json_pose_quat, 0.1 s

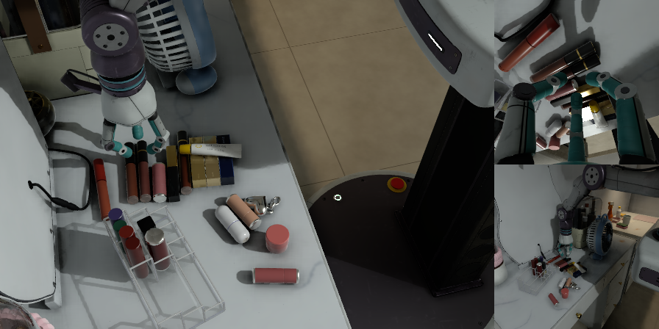R 514 -15 52, 0 0 -100, -90 -44 0, 25, tips 0 -19 123, 17 10 123, -17 10 123. Camera 487 549 723, -14 -58 -80, -97 24 -1
{"arm": {"position": [0.514, -0.015, 0.052], "rotation": [0.000, -0.847, 0.531, -0.002], "gripper": 0.025, "thumb": [0.000, -0.019, 0.123], "index": [0.017, 0.010, 0.123], "middle": [-0.017, 0.010, 0.123]}}

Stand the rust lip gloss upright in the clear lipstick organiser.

{"arm": {"position": [0.528, -0.036, 0.043], "rotation": [0.000, -0.845, 0.534, -0.002], "gripper": 0.026}}
